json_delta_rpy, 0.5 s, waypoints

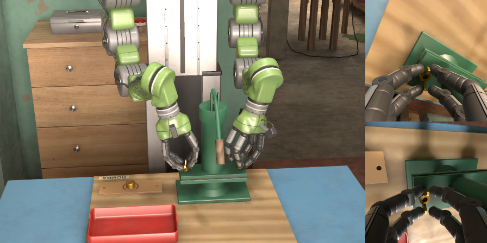R 478 -24 112, -1 27 -96, -3 96 27, 8, tips 19 -11 146, 18 12 146, -18 11 147, -18 -12 147. L 474 129 112, 1 -24 -97, 51 -84 21, 6, tips 18 11 147, 18 -11 147, -18 -12 146, -18 11 147. Base. Camera 1903 -97 864, -91 4 -40, 5 100 -1

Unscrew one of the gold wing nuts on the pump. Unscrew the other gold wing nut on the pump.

{"right": {"position": {"x": 0.1, "y": 1.1, "z": -1.8}, "rotation": {"roll": -9.2, "pitch": -8.5, "yaw": 55.1}, "grip": 0.00, "thumb": {"thumb_x": 0.0, "thumb_y": 5.2, "thumb_z": -1.0}, "index": {"index_x": 0.0, "index_y": -5.1, "index_z": -1.4}, "middle": {"middle_x": 0.0, "middle_y": -7.1, "middle_z": -1.8}, "ring": {"ring_x": 0.0, "ring_y": 2.9, "ring_z": -1.9}}, "left": {"position": {"x": 0.1, "y": -1.0, "z": -1.3}, "rotation": {"roll": 9.0, "pitch": 7.2, "yaw": 55.3}, "grip": 0.00, "thumb": {"thumb_x": 0.0, "thumb_y": -9.6, "thumb_z": -3.5}, "index": {"index_x": 0.0, "index_y": 11.0, "index_z": -3.3}, "middle": {"middle_x": 0.0, "middle_y": 9.3, "middle_z": -3.2}, "ring": {"ring_x": 0.0, "ring_y": -12.3, "ring_z": -4.3}}}
